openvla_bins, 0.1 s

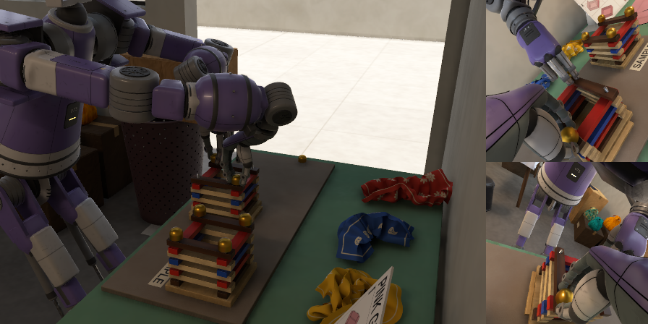R -12 38 1171, 0 93 38, -71 -27 65, 18, tips 15 32 124, 24 64 126, 6 65 126, -10 41 64. L -70 -14 1294, -1 92 40, -71 -29 65, 18, tips 15 -30 124, 24 -64 126, 6 -64 125, -10 -41 64. Base. Camera 634, 1 -92 -39

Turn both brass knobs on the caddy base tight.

128 128 129 127 164 143 6 128 128 128 128 128 128 128 128 128 128 128 127 128 128 128 127 165 143 7 128 128 128 128 128 128 128 128 128 128 128 127 128 128 128
